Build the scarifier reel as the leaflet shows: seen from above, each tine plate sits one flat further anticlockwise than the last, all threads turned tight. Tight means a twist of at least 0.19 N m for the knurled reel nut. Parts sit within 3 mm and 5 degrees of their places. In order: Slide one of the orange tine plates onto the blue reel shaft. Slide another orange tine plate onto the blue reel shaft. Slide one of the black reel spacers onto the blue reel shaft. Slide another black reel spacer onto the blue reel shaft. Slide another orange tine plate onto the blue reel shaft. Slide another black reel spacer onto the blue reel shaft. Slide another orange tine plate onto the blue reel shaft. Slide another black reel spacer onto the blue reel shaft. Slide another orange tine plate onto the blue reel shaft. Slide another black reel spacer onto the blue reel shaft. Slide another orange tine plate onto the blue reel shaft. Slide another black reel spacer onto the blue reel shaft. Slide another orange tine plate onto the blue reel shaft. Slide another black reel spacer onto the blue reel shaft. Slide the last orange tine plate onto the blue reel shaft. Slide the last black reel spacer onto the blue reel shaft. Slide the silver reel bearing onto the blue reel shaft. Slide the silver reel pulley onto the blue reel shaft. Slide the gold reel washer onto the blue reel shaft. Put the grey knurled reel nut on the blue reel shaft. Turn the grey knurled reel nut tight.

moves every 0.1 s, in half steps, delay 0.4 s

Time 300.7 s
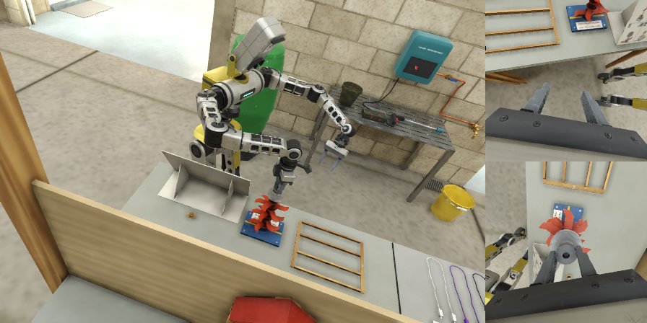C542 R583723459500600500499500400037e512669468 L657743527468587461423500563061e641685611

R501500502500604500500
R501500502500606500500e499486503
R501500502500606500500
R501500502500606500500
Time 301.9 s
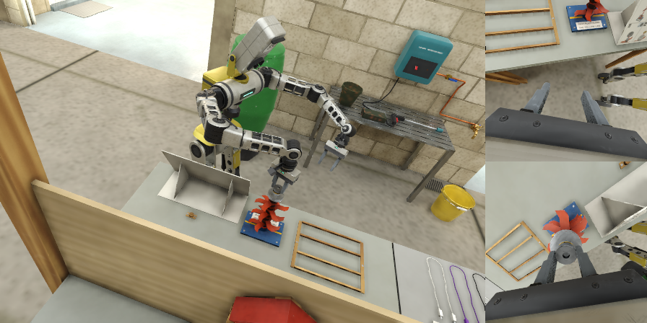C542 R583723459500600500423500564037e512666468 L657743527468587461423500564061e641685611

R500500500500554500500
R499500498500524500490
R499500498500510500490
R499500498500506500490
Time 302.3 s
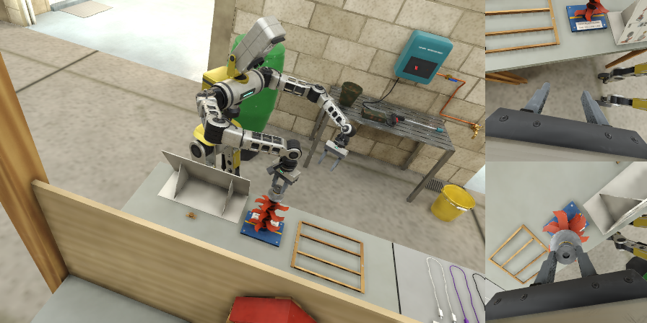C542 R583723459500600500432500573037e512666468 L657743527468587461423500564061e641685611

hold
hold
hold
R497500499500502500521
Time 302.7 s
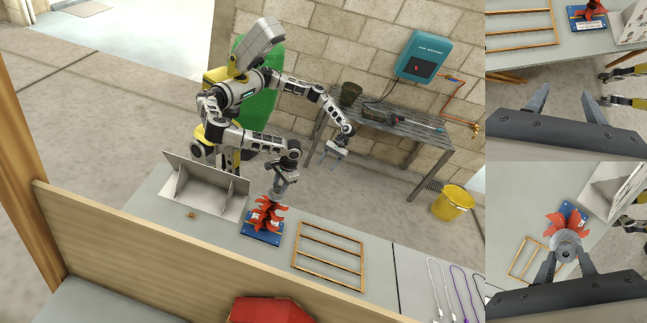C542 R584723459500600500450500586039e512666468 L657743527468587461423500564061e641685611

R497500499500500500500
hold
hold
hold
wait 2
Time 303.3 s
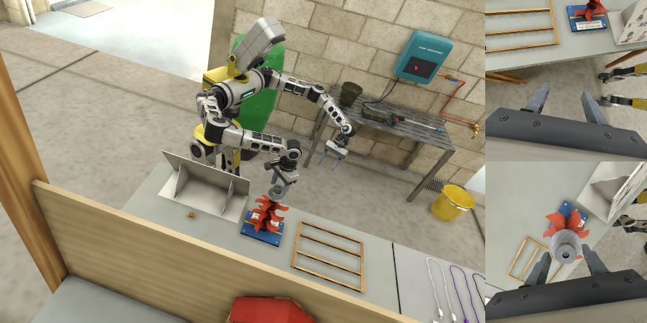C542 R583723459500600500450500586060e512666468 L657743527468587461423500564061e641685611

R500482500
R496466500500498500500
R472458504500488500500
R445462506500478500500
R425474509500472500500
R416486510501468502500e420500496
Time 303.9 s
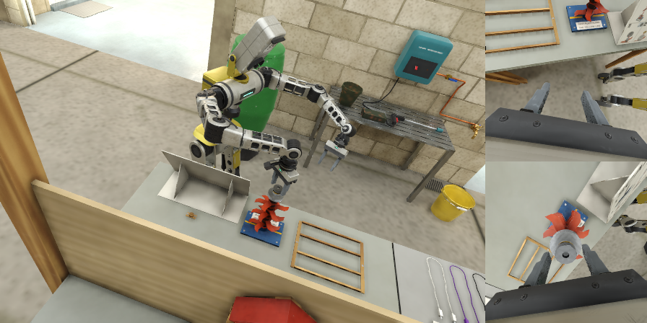C542 R583722459500600500450500587060e512665468 L657743527468587461423500564061e641685611

R415494511501466502500e417506500
R416494513500466500500e419514503
R424496510500470500500e426518506
R436496507501474502500
